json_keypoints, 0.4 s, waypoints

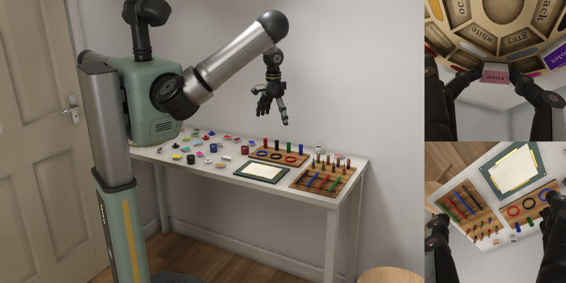R 519 -113 271, 0 0 -100, 0 100 0, 126, tips 0 -75 145, 23 74 147, 0 74 147, -23 74 147. L 277 700 32, 19 24 -95, -84 55 -3, 35, tips 0 28 145, 23 -87 141, 0 -25 146, -23 -82 143. Base. Camera -399 -1347 797, 43 82 -38, 88 -48 -6
{"right": {"points": [518.3, -113.3, 391.3, 518.7, -186.1, 271.2, 518.6, -40.0, 271.5], "thumb": [0.0, -75.3, 145.1], "index": [23.0, 73.6, 146.7], "middle": [0.0, 73.6, 146.7], "ring": [-23.0, 73.6, 146.7]}, "left": {"points": [254.6, 671.7, 146.7, 254.2, 715.4, 31.6, 300.3, 685.4, 33.2], "thumb": [0.0, 27.7, 144.7], "index": [23.0, -87.1, 141.2], "middle": [0.0, -25.1, 146.3], "ring": [-23.0, -82.0, 142.5]}, "base": [0.0, 0.0, 0.000]}

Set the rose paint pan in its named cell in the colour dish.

{"right": {"points": [518.2, -113.3, 391.3, 518.5, -186.1, 271.1, 518.4, -40.0, 271.4]}, "left": {"points": [259.7, 680.6, 148.5, 260.2, 712.3, 31.1, 294.1, 690.3, 32.2], "thumb": [0.0, 22.1, 144.0], "index": [23.0, -91.3, 138.2], "middle": [0.0, -16.3, 143.8], "ring": [-23.0, -82.1, 142.4]}, "base": [-0.1, 0.0, 0.000]}
